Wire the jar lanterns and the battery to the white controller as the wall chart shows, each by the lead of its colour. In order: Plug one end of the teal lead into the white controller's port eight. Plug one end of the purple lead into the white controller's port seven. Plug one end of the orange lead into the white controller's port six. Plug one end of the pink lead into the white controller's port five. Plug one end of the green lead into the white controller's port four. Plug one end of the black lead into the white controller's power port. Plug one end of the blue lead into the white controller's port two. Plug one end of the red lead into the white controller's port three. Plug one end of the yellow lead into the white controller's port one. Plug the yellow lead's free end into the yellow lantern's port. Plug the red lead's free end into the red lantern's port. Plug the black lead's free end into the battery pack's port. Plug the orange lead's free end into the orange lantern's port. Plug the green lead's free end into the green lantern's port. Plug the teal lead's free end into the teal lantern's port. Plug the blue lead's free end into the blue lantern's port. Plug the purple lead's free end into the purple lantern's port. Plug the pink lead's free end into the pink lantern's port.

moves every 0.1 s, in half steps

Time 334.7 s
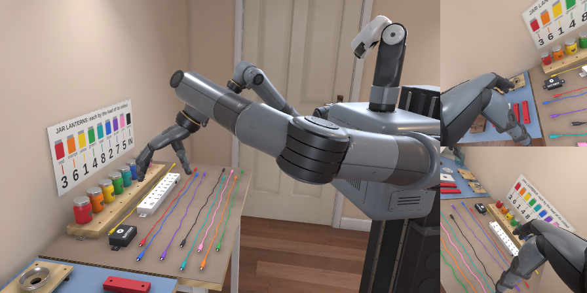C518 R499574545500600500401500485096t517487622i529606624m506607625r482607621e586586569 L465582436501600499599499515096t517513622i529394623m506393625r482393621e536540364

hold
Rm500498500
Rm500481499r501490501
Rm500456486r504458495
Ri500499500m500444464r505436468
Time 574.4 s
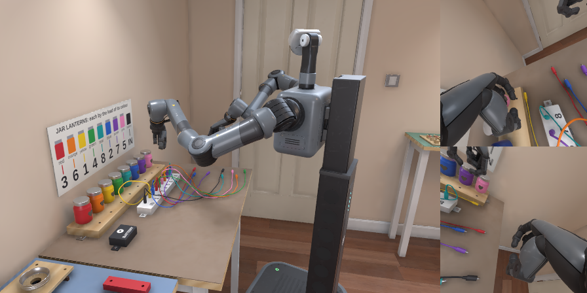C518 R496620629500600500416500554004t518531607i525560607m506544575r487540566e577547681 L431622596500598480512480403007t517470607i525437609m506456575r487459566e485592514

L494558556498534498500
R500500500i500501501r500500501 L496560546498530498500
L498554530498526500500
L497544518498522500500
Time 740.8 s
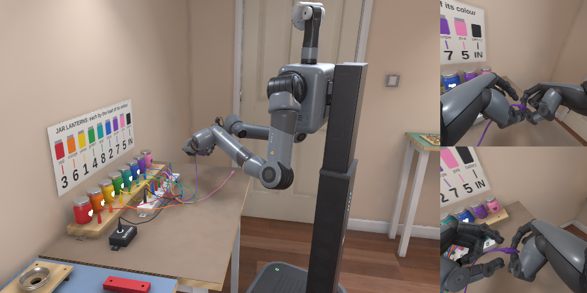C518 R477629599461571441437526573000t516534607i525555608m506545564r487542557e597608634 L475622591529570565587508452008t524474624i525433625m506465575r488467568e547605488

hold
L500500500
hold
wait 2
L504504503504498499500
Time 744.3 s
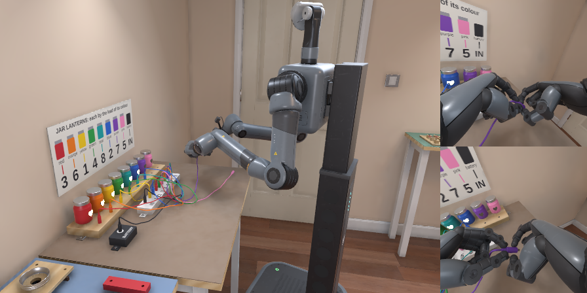C518 R477629599461571441437526573007t516529607i525562608m506545564r487542557e597608634 L476624593527567570589511455000t524459623i525440623m506465575r488467568e551606489

Ri500501500m500499504r500499503
Ri500501501m500500506r500499505
Rt501500501m500500506r500499505
Rm500500506r500499506
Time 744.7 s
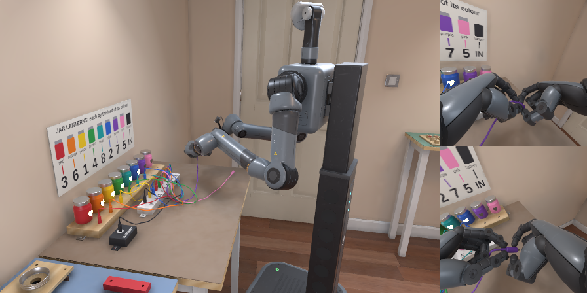C518 R477629599461571441437526573007t516530607i525563609m506544569r487541561e597608634 L476624593527567570589511455000t524459623i525440623m506465575r488467568e551606489

R502500502m500500505r500499505
R508496513m500499504
R519492525r500500502
R533488537505498497500m500500501
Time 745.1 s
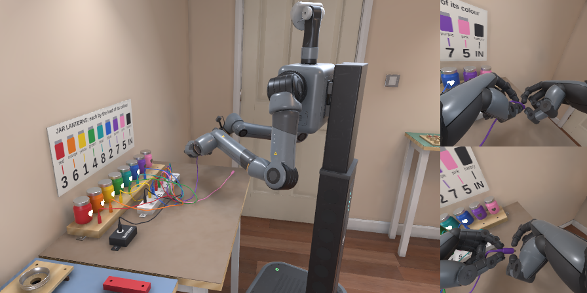C518 R479628601461571441437526573007t517530608i525563609m506544574r487540566e599608635 L476624593527567570589511455000t524459623i525440623m506465575r488467568e551606489

R542486542513494494500m500500501r500500501 L500498500500498500500
R545488541521488491500e524486544 L490488501492490499500
R548492535526486490500e520482547 L476476501484480496500
R550494529528486488500 L464472499480472495500
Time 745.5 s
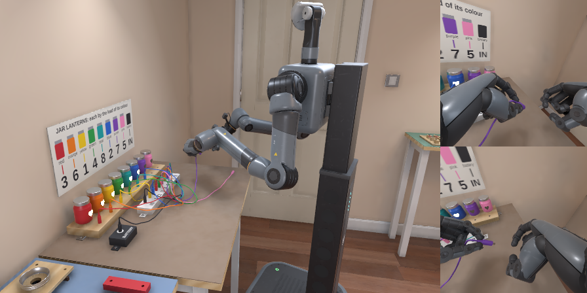C518 R489626610469581449433520571007t517530608i525563609m506544575r487540567e605605644 L474622593523570568592507461000t524459623i525440622m506465575r488467568e552608493

R553498526528486488500 L458474498480470497500
R554502520528484488500 L456478498478470497500
R557508514530484488500 L454482499478470495500e462506543
R555514510530486486500 L454486499478468495500e445500529
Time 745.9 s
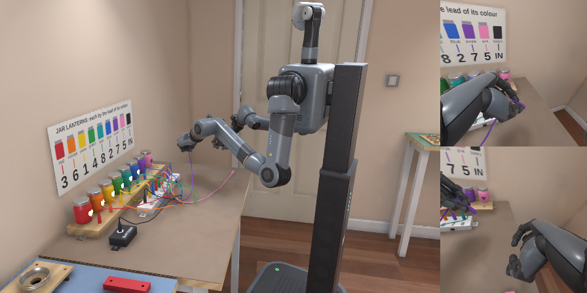C518 R501626615481592465426510567007t517530608i525563609m506544575r487540567e610601650 L464617592512579560598499482000t524459623i525440622m506465575r488467568e547610503

R553522508528486486500 L452488499476468497500
R550530503528484488500 L450490499476470497500
R546536501528484488500 L451492501478470495500
R537542497526486488500 L453494501478470495500e442488538
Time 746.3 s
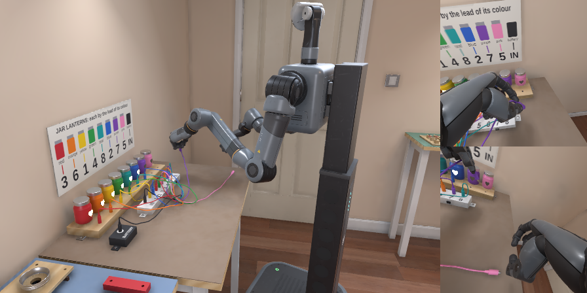C518 R513633617493599485420504560007t517530608i525563609m506544575r487540567e614599654 L453616591502588548600495505000t524459623i525440622m506465575r488467568e536610512

R525544497524488489500 L451496501478470497500e432480527
R513536496519490493500 L448500499478470497500e435478531
R505526497513494494500 L450504499478470495500e445478543
R500514498 L451506501478470495500
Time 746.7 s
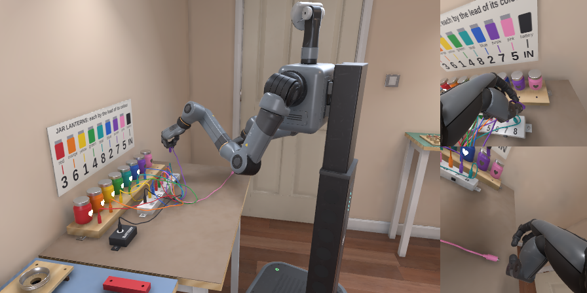C518 R516640617499600498416500555007t517530608i525563609m506544575r487540567e613599654 L443616591497594535596494526000t524459623i525440622m506465575r488467568e523605519

L453506503478470497500
R500500500500500500500 L453510503478470497500e451468546
L453514501478470495500e446462541
R500500500 L454520499478470495500e448458539
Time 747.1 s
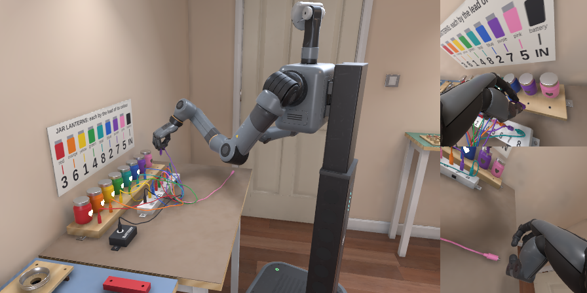C518 R516641617500600500416500554007t517530608i525563609m506544575r487540567e613599654 L432618591494599516587497550000t524459623i525440622m506465575r488467568e512598530

L457526502478470495500e457458546
L464528501480472495500
L471528502484476498500
L480530501488484498500
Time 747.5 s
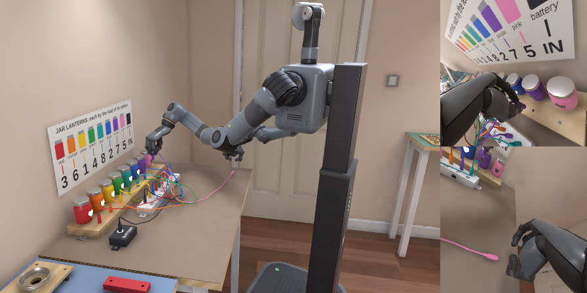C518 R516641617500600500416500554007t517530608i525563609m506544575r487540567e613599654 L423625590496600500574503567000t524459623i525440622m506465575r488467568e504590540

L484534500494492499500
L490532499
L494528499
L498518500500500500500
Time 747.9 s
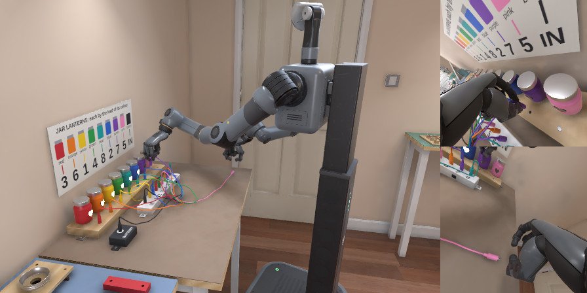C518 R516641617500600500416500554007t517530608i525563609m506544575r487540567e613599654 L421631590496600497572505569000t524459623i525440622m506465575r488467568e503587543

hold
L502500502
hold
hold
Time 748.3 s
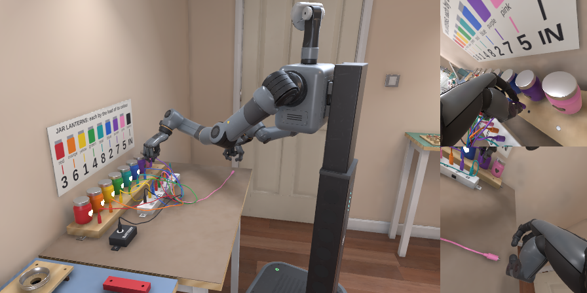C518 R516641617500600500416500554007t517530608i525563609m506544575r487540567e613599654 L421632590496600497572505569000t524459623i525440622m506465575r488467568e504587544

hold
hold
L498508502499500494500
L495516503498500488500
L495518503498500486500
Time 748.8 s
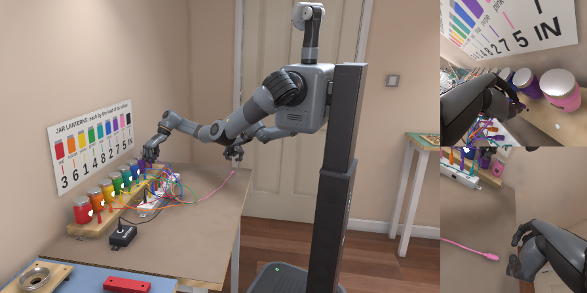C518 R516641617500600500416500554007t517530608i525563609m506544575r487540567e613599654 L421635590502600496572501569000t524459623i525440622m506465575r488467568e503585546

L498516502500500488500
L498512498
L499508496
L501508494
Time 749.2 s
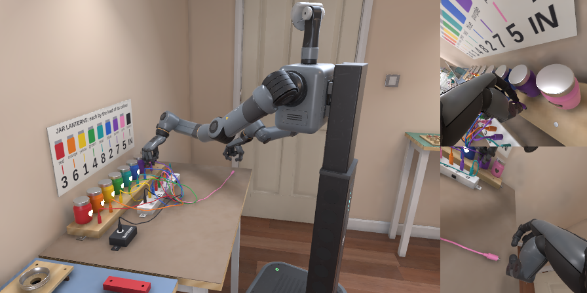C518 R516641617500600500416500554007t517530608i525563609m506544575r487540567e613599654 L421637590506600496572498569000t524459623i525440622m506465575r488467568e502583548

L501508494
L501506496
L500506498
L500510498
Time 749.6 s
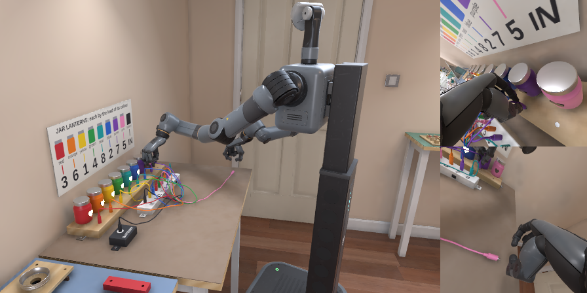C518 R516641617500600500416500554007t517530608i525563609m506544575r487540567e613599654 L421638589506600496572499569000t524459623i525440622m506465575r488467568e502584547

L500512498
L502514498
L502516498
L502516498
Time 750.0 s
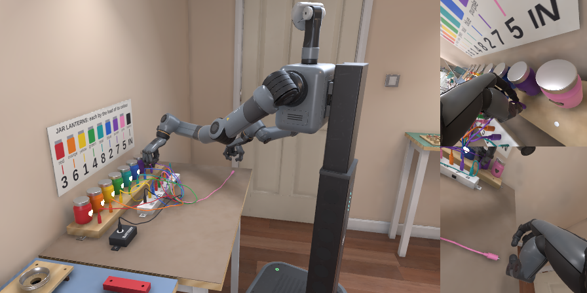C518 R517641617500600500416500554007t517530608i525563609m506544575r487540567e613599654 L421639590505600496572499569000t524459623i525440622m506465575r488467568e502584547

L500514498
hold
Lt502494498
hold
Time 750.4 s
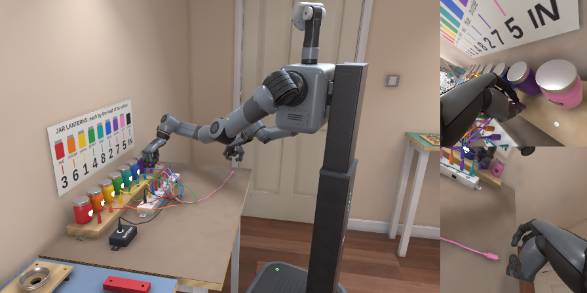C518 R517641617500600500416500554007t517530608i525563609m506544575r487540567e613599654 L421639590505600496572499569000t524459623i525440622m506465575r488467568e502584547

L502514498
L503516496
L503520496
L503524496
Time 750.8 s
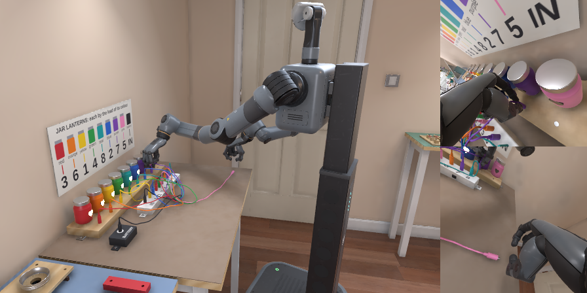C518 R517641617500600500416500554007t517530608i525563609m506544575r487540567e613599654 L421640590505600496572499569000t525459623i525440622m506465575r488467568e503584547

L502528498
L500526498
hold
hold
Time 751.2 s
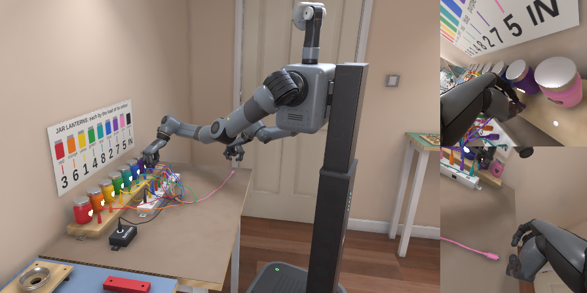C518 R517641617500600500416500554007t517530608i525563609m506544575r487540567e613599654 L421641590505600496572499569000t525459623i525440622m506465575r488467568e503584548

L501512496
L503504496
L500502498
hold
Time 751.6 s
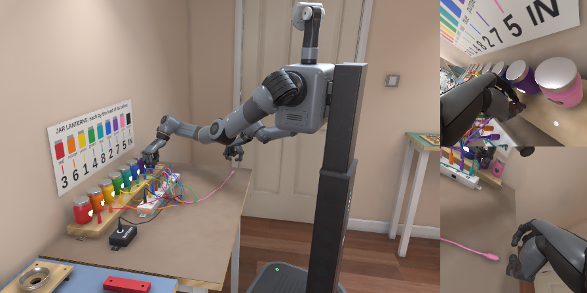C518 R516641617500600500416500554007t517530608i525563609m506544575r487540567e613599654 L421640589506600496572499569000t525460623i525440622m506465575r488467568e503585547

L502504498
hold
Lt498508502i500497500
Lt500506501
hold
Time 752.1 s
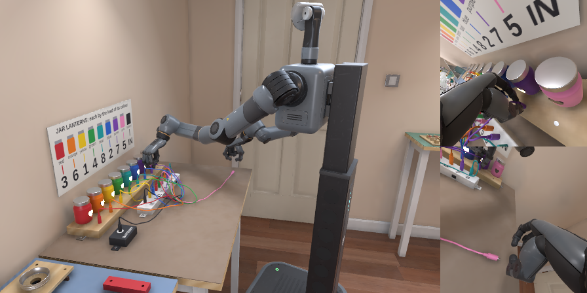C518 R516641617500600500416500554007t517530608i525563609m506544575r487540567e613599654 L421641589506600496572499569000t524464624i525439622m506465575r488467568e503585547

Lt501505500i500497500
Lt500505500i500497500
Lt499506500
Lt499507500i501496500
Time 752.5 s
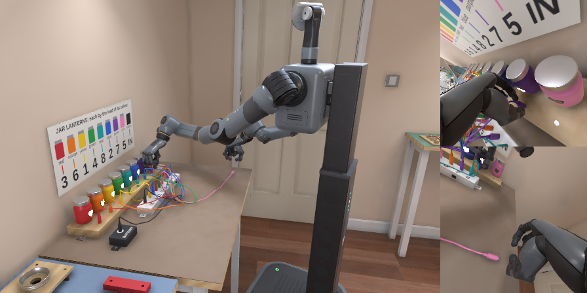C518 R516641617500600500416500554007t517530608i525563609m506544575r487540567e613599654 L421641589506600496572499570003t525469624i525435622m506465575r488467568e503585547

Lt499506500i500498501
Li500501500
Lt500501500
Li500502500
Li500502500
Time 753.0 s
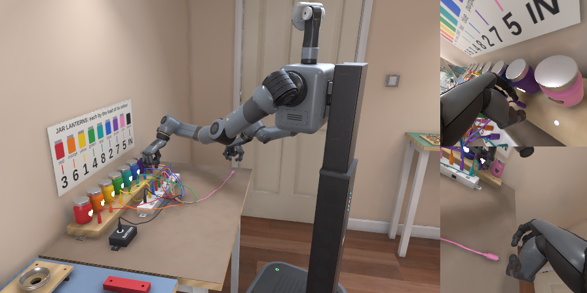C518 R516641617500600500416500554007t517530608i525563609m506544575r487540567e613599654 L421641589506600496572499569008t524474624i525436623m506465575r488467568e503585547

hold
R500502498 L500498498i500501500
R499518492500504500500 L500484498i500500501
R498536484500510500500e492510483 L500466500
R499544480500512500500 L500446500i500499501
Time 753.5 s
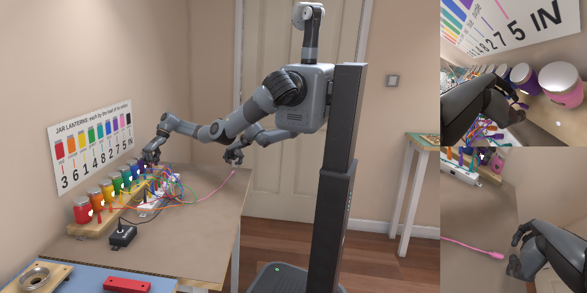C518 R516646615500600500419500558007t517530608i525563609m506544575r487540567e612600652 L421636589506600496572498569007t524474624i525436624m506465575r488467568e502585547

R498542484502510502500 L500436498i500498501
R500536488500508502500 L500438498
R499528494500506500500 L500448500i500498501
R500520498500504500500 L500470502
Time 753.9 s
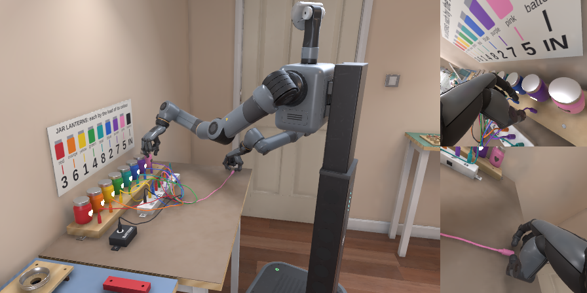C518 R516653613500600500422500563007t517530608i525563609m506544575r487540567e611603648 L421624589506600496572498570009t524474624i525434625m506465575r488467568e501584545

R500516500
R500512500
R500512500
R500508500
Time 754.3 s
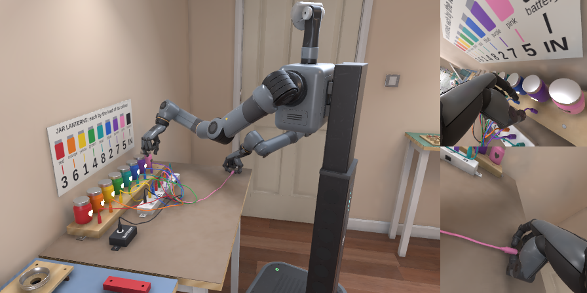C518 R516656613500600500422500563007t517530608i525563609m506544575r487540567e611603647 L421624589506600496572498570009t524474624i525433625m506465575r488467568e501583546

R500506500
hold
Rt500499500 L500500500
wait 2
Rt500504500i499496500
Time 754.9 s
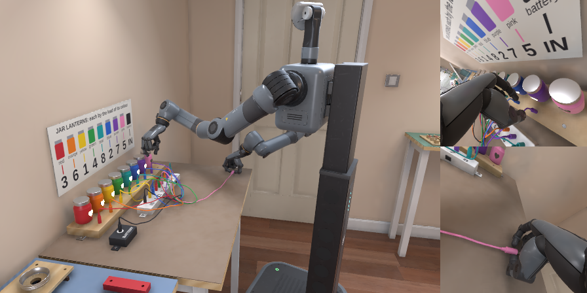C518 R516656613499600500422500563007t517530607i525563608m506544575r487540567e611603647 L421623589506600496572499569009t524474624i525433625m506465575r488467568e501583546

hold
Ri499496500
R502502500t500503501i499496501
Ri499496501
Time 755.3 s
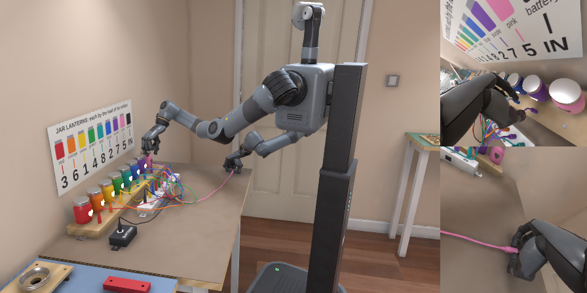C518 R516656613499600500422500563001t517533607i525558609m506544575r487540567e611603647 L421624589506600496572498570009t524474624i525433625m506465575r488467568e501583546

Rt500498500i500500499
Rt501500499i500499498m500500498r500500498
Rt501502498i500498497m500500497r500500497
R500502500i500497499
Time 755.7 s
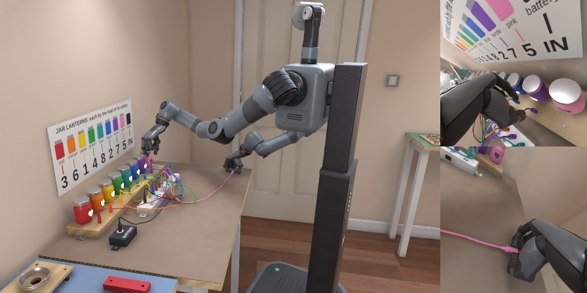C518 R516656613500600500422500563001t517533606i525558607m506544573r487540565e611603647 L421624589506600496572499570009t524474624i525433625m506465575r488467568e501583546

Rt500503499i499496499m500500497r500500497
Rm500500497r500500497
Rm500500497
Rt501504499m500500497r500500497
